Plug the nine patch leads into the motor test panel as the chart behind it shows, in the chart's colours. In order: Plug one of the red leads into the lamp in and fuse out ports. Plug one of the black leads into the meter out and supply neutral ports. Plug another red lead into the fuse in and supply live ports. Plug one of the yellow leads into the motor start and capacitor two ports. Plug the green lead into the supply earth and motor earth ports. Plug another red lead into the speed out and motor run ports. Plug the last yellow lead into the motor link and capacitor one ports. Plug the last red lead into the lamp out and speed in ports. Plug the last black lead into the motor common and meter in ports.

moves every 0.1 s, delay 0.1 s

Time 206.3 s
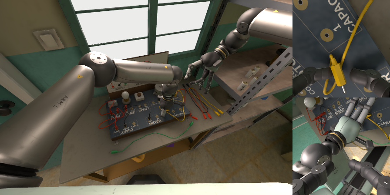C550 R557594353432568473573566483021t500480644i523598633m500519646r477603629e620529295 L534654348503600506462507408022t500521629i523397629m500481631r477397629e469553315 E499550

L498499500
Lm500499500
hold
L499499499500499500500
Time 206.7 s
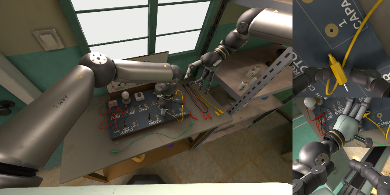C550 R557594353432568473573566483021t500480644i523598633m500519646r477603629e620529295 L533654349502600506467507406021t500521629i523397629m500482631r477397629e469553315 E499550

L499498499500493500500
L498498499500487500500
L498498499500489500500
hold
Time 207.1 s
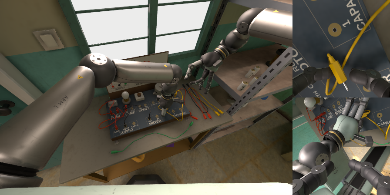C550 R557594353432568473573566483021t500480644i523598633m500519646r477603629e620529295 L533654349502600506476507403022t500521629i523397629m500481631r477397629e469554315 E499550

hold
Lt500499500m500502500
Lt500495500m500505500
Lm500505500
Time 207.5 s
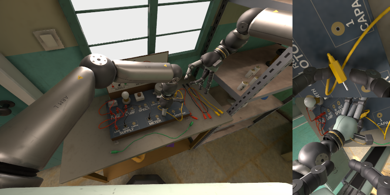C550 R557594353432568473573566483021t500480644i523598633m500519646r477603629e620529295 L533654349501600506480507402021t500520629i523397629m500482631r477397629e469555315 E499550

Lm500505500
Lt500501500m500502499
Lt500499499i500504503m500506497r500503503
Lt500497498i500506505m500508496r500506505
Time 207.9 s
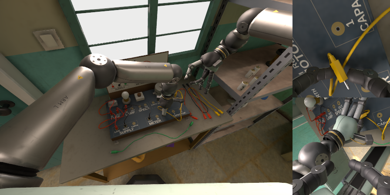C550 R557594353432568473573566483021t500480644i523598633m500519646r477603629e620529295 L533654349501600506480507402016t500517629i523397629m500484631r477397629e469555315 E499550

L499497498i500506505r500506505
L499494498i500506505r500506505
L499491499t500496499i500506505r500506505
L499490499i500507505r500507505
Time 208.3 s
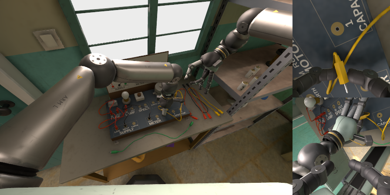C550 R557594353432568473573566483021t500480644i523598633m500519646r477603629e620529294 L533653349501600506480507402011t500517628i523403634m500488630r477403634e469554315 E499550

L499489499i500507504m500505498r500507505
L499489499i500507504r500507504
L498492499i500507504r500506504
Li500507504m500506497r500505503
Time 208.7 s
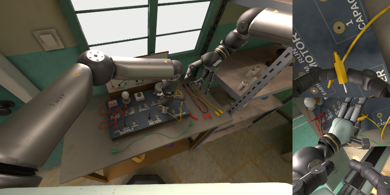C550 R557594353432568473573566483021t500480644i523598633m500519646r477603629e620529295 L533649349501600507480507402010t500516628i523412640m500488630r477411640e468552316 E499550

L499498498i500507504r500505503
Lt500496498r500503501
hold
Li500502501r500502501
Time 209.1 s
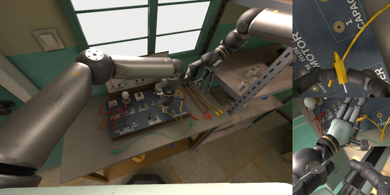C550 R557594353432568473573566483021t500480644i523598633m500519646r477603629e620529295 L533648349501600506480507402010t500516628i523419644m500488630r477417643e468551316 E499550

R503500496501501502500 L499494499t500493497i500498499m500511494r500501500
R513502492501502505500 L499484499t500488494i500497498m500519488r500499499e502489499
R525505487502504508500 L500475499500501497500t500484491i500498499m500525482r500501500
R533506484503504509500 L501469498498503489500i500501500r500502501
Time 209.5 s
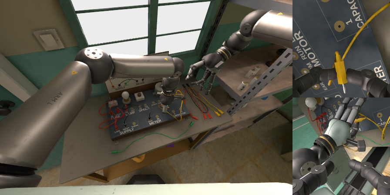C550 R560595352430566474571568483021t500480644i523598633m500519646r477603629e624531292 L533645348502600506480506402008t500514628i523419644m500489630r477419643e468549315 E499550

R536508481503504510500 L502465498495505484500t500485491i500503501m500525482
R532508482502504509500 L503460499495505482500r500503501
R527511483502505509500 L508457498495505481500i500502501r500502501
R516512484502505509500 L516458496496505481500e472497501
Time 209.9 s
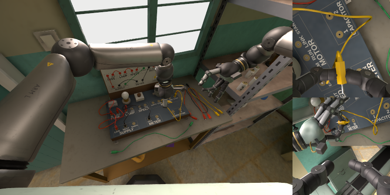C550 R574599345420557481559578481021t500480644i523598633m500519646r477603629e635538279 L535631348521598501476506403006t500513627i523421644m500489629r477421644e452545318 E499550

R507510488502503507500 L524464494496505481500e484500500
R502505493501501504500 L531471492496505481500
R499500498 L533480493496505481500
L534488494496505480500
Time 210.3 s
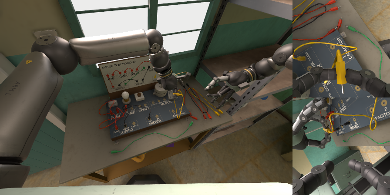C550 R579602341413548487550584481021t500480644i523598633m500519646r477603629e641544271 L545615346547588493470508405006t500513627i523422645m500489630r477422645e443545319 E499550

L533495493497504480500
L530499492497504480500
L524501493497504481500
L519503495498504480500e496532498
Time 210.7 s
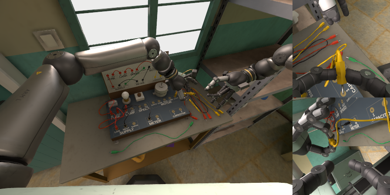C550 R579603341413548487550584481021t500480644i523598633m500519646r477603629e641544271 L562612343572568484466513407006t500513627i523422645m500489630r477422645e442560319 E499550

L513503497499502483500
L505501498499501491500
hold
hold
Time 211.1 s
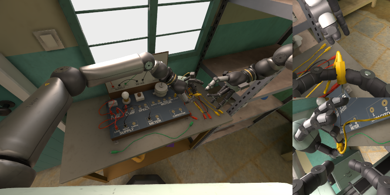C550 R579602341413548487550584481021t500480644i523598633m500519646r477603629e641544271 L567613343582553480466517408006t500513627i523422645m500489630r477422645e441567318 E499550

hold
hold
hold
R498498499
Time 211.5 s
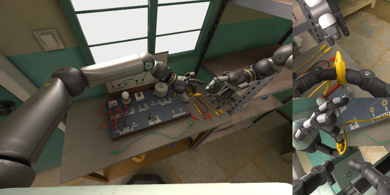C550 R579603341413548487550584481021t500480644i523598633m500519646r477603629e641544271 L567613342582553480466517408006t500513627i523422645m500489630r477422645e441567318 E499550

hold
hold
hold
hold
